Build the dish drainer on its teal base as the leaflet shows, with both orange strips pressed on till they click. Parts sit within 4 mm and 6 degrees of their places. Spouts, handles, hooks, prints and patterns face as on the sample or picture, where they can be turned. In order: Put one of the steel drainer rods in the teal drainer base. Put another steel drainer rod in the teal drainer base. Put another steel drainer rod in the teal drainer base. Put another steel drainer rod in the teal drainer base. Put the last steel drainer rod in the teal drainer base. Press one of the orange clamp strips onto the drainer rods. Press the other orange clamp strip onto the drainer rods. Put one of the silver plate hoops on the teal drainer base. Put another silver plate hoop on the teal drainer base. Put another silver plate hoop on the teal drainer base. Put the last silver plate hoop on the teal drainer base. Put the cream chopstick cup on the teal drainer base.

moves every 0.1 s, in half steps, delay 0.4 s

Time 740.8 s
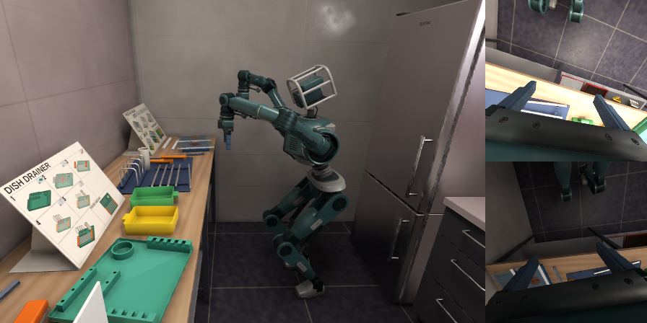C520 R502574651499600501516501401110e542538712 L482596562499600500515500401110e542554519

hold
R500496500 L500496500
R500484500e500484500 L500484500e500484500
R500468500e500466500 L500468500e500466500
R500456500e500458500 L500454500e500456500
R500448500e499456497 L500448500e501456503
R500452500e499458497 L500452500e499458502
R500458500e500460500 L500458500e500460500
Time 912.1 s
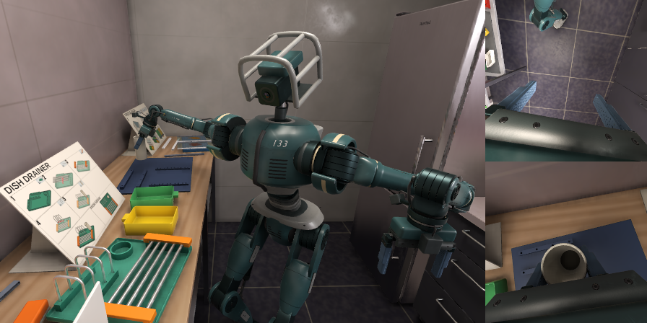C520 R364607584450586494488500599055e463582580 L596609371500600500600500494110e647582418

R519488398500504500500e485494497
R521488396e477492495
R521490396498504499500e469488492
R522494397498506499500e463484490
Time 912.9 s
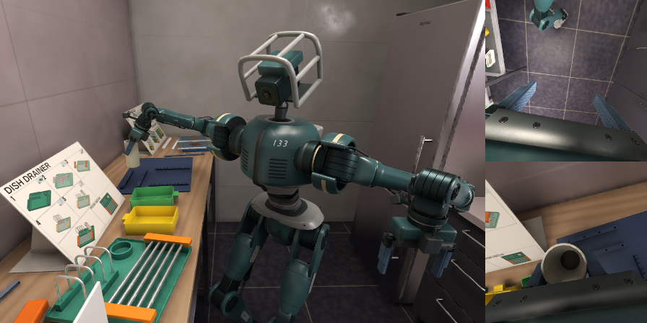C520 R372599539449586497495500600055e460579580 L596608371500600500600500494110e647582418

R527500398500506500500
R525500397
R527504398499504497500
R529504397499506497500
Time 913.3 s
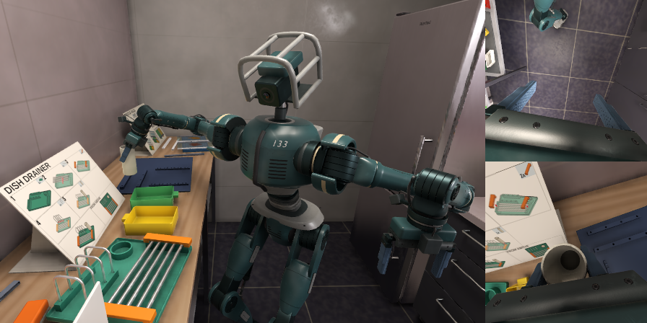C520 R378599513449586500499500600055e444575573 L596609371500600500600500494110e647582417

R531506398
R531508398500504500500
R530510400500506500500
R530510400e446484400
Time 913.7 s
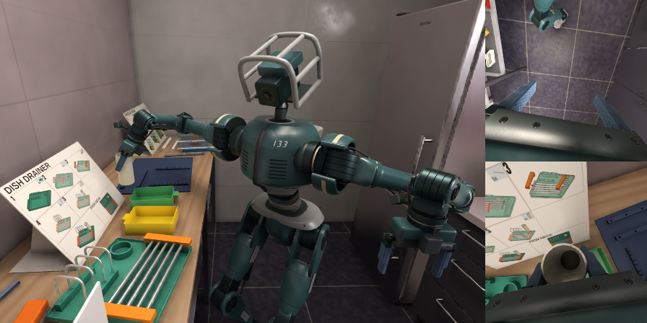C520 R384599490450586502503500600055e427570560 L596608371500600500600500494110e647582417

R532512401500504500500e454484395
R533514402500504500500e463484392
R533520402500504500500
R533524402500504500500
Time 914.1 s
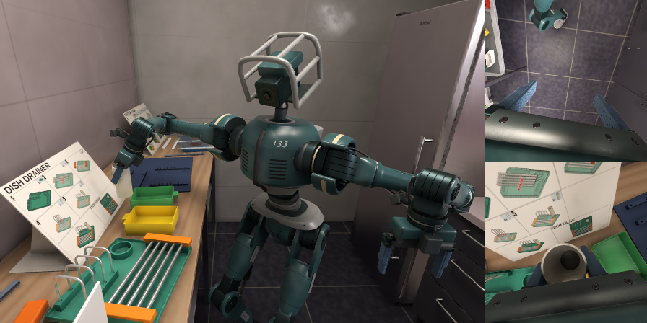C520 R391601467450586504507500600055e413566539 L596608371500600500600500494110e647582417

R534532405500504500500
R532536411498504499500
R526542428498504499500
R519546450
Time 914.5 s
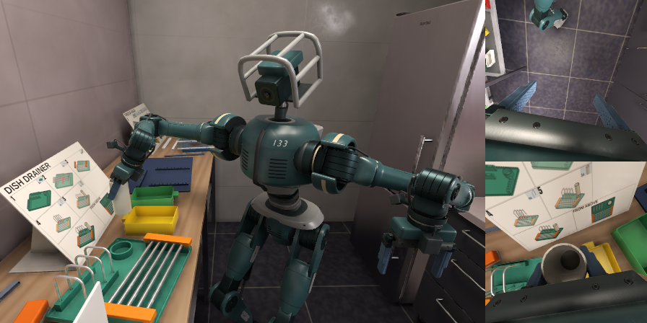C520 R398605445450586506510499599055e406564514 L596609371500600500600500494110e647582418

R509538475
R504528491
R501518498
R502512501
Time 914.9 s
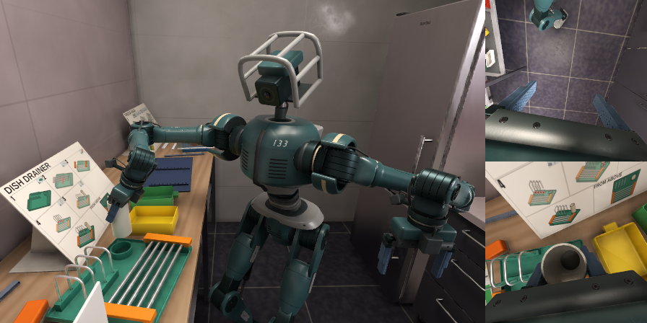C520 R403613430450586507513499599055e406567499 L596609371500600500600500494110e647582418

R502506501
R500502500
hold
R500500500
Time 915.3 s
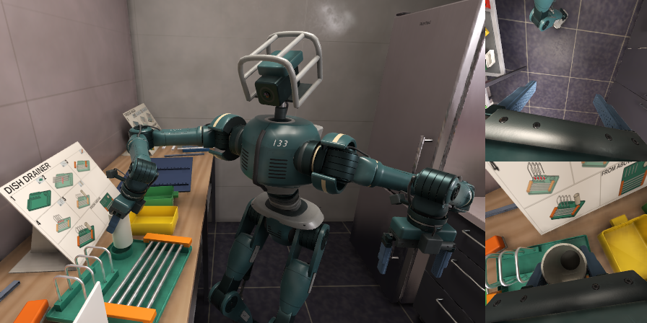C520 R404619428450586507513500599055e406570495 L596609371500600500600500494110e647582418

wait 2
R489510502
R480520506499502502500
R485522505
R496518502
R499516502
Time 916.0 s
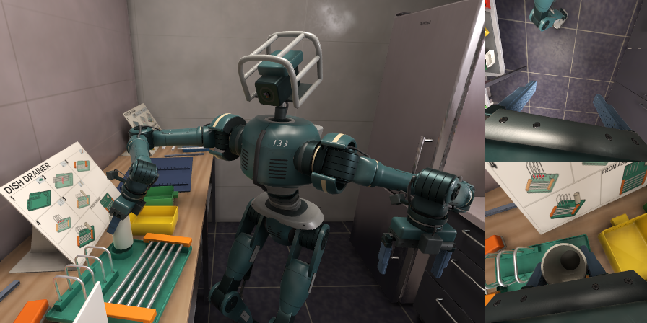C520 R404620428450586507513500599055e406570495 L596609371500600500600500494110e647582418

R500516500
R500510500
hold
hold
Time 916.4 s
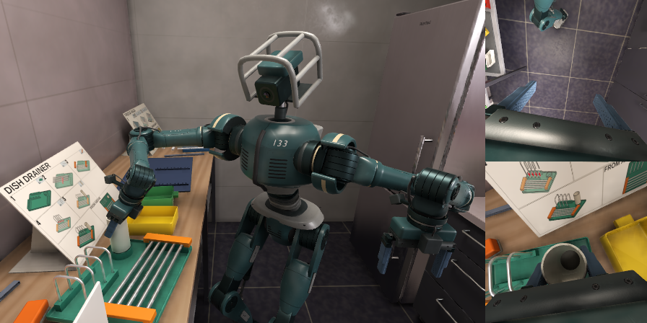C520 R401624428450586507514500599055e406572496 L596609371500600500600500494110e647582418

R500506500e501492496
R500514500e501496496
R500516500e500504500
R500514500e501510498
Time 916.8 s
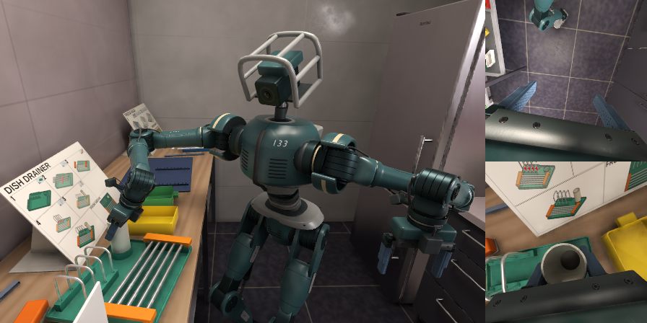C520 R401626428450586507514500599055e406573496 L596609371500600500600500494110e647582418

R500508500e501508498
Re500502500
R500506500501500498500
hold
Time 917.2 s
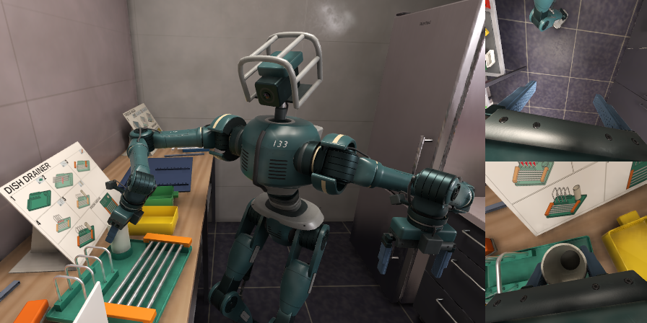C520 R401629428450586507514500599055e406573496 L596609371500600500600500494110e647582417

hold
R502504501
R502504501501500498521
R499502502
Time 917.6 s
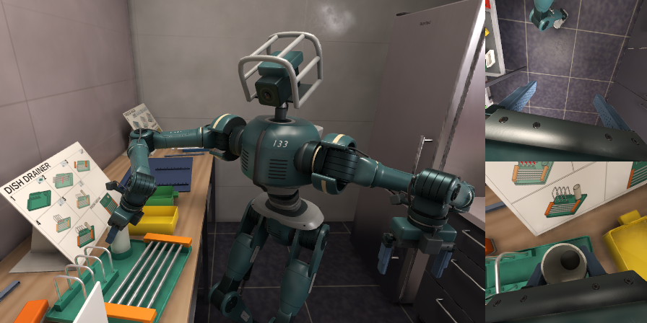C520 R401629428449586507514500599055e406573495 L596609371500600500600500494110e647582417

hold
R500500500
hold
hold
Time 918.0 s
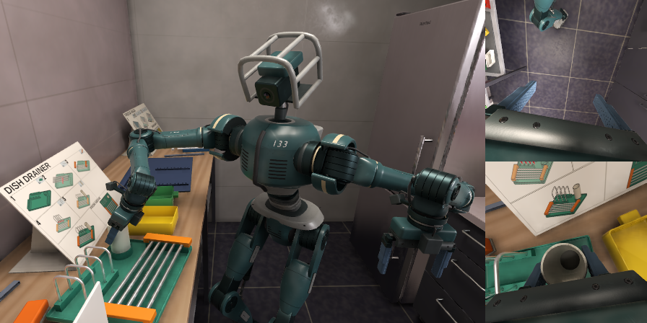C520 R401629428450586507514500599068e406573495 L596609371500600500600500494110e647582417

R500480500
R500458500
R500444500
R500442500
R500444500
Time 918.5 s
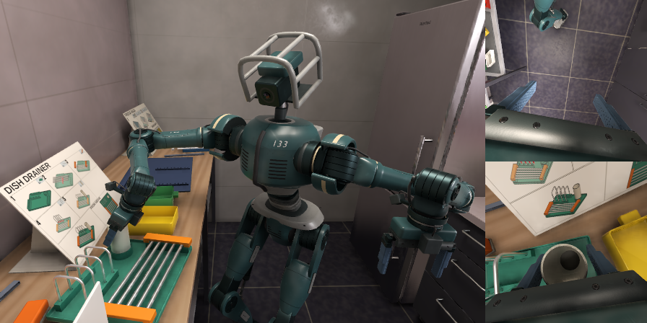C520 R401629428450586508514500599076e406572496 L596608371500600500600500494110e647582417

R499446502500500500535
R497450512
R491454528
R485458552
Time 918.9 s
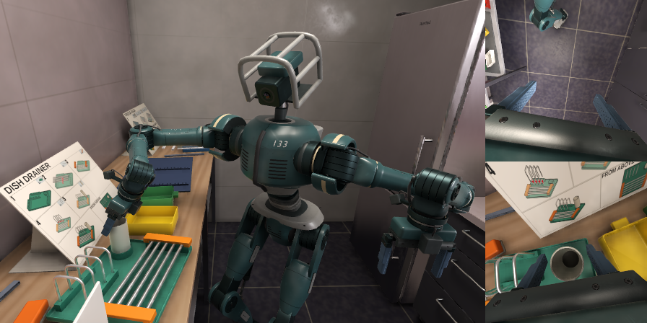C520 R401618428450586507514500599076e406569496 L596609371500600500600500494110e647582417

R480462573
R478470577
R480480571
R485486552
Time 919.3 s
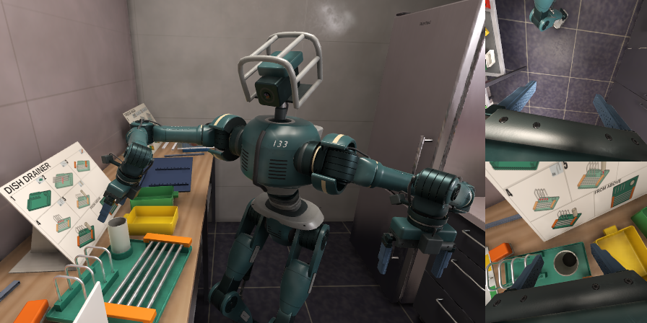C520 R400606433450586507514500599100e405564503 L596609371500600500600500494110e647582417

R490492537
R495496518
hold
hold
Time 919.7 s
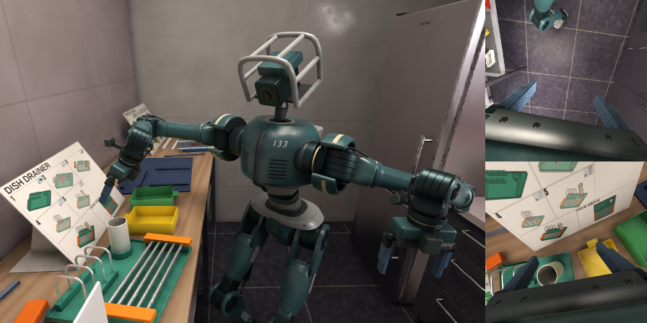C520 R396600448450586507514500599110e406564516 L596608371500600500600500494110e647582417

hold
hold
hold
hold
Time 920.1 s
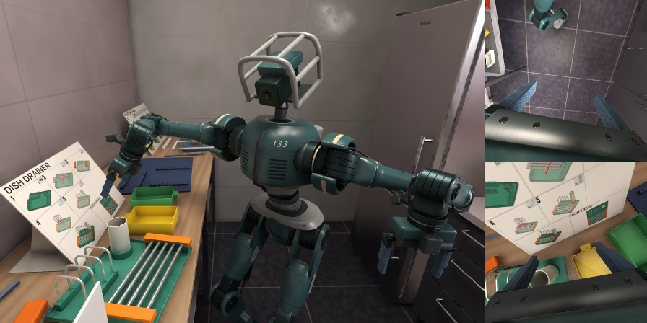C520 R395599453450586507514500599110e407564521 L596609371500600500600500494110e647582417

hold
hold
hold
hold
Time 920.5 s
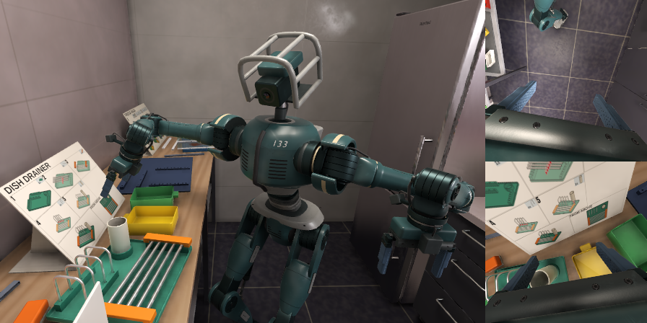C520 R395599453450586507514500599110e407564521 L596609371500600500600500494110e647582417

hold
hold
hold
hold
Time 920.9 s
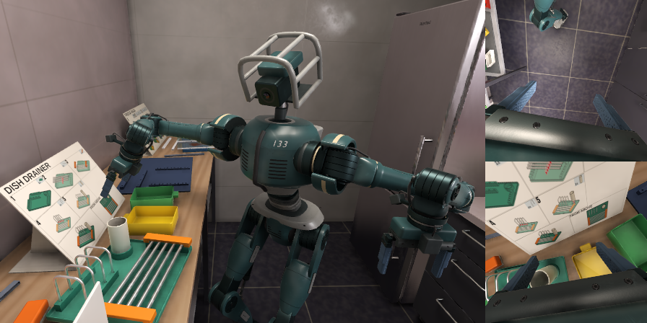C520 R395599453450586507514500599110e407564521 L596609371500600500600500494110e647582417

done
